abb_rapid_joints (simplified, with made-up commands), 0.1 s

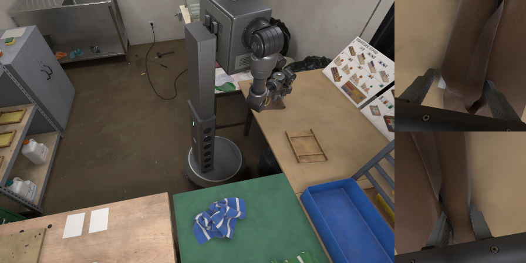R joints 5 -5 -27 91 21 -95 -68, 419 -86 856, 2 8 -100, 96 -28 0, 31. L joints 15 -8 -34 78 29 -94 -101, 459 51 859, 0 0 -100, -96 29 0, 81. Torso joints 944. Base. Camera -466 -911 1864, 21 60 -77, 93 -37 -4
T_ROB_R: MoveAbsJ [4.7,-4.6,-26.5,91.0,21.3,-94.5,-67.9], v10, fine, tool0;
T_ROB_R: g_MoveTo 30.6;
T_ROB_L: MoveAbsJ [14.7,-7.6,-34.1,77.7,28.8,-94.5,-101.0], v10, fine, tool0;
T_ROB_L: g_MoveTo 81.1;
Set_torso [944.5];
Set_base [0.0,0.0,0.0];

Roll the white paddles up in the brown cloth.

T_ROB_R: MoveAbsJ [4.7,-4.7,-26.5,91.0,21.2,-94.5,-67.9], v10, fine, tool0;
T_ROB_R: g_MoveTo 25.7;
T_ROB_L: MoveAbsJ [14.9,-7.8,-33.9,77.3,28.7,-94.4,-101.1], v20, fine, tool0;
T_ROB_L: g_MoveTo 78.1;
Set_base [0.2,0.0,0.0];
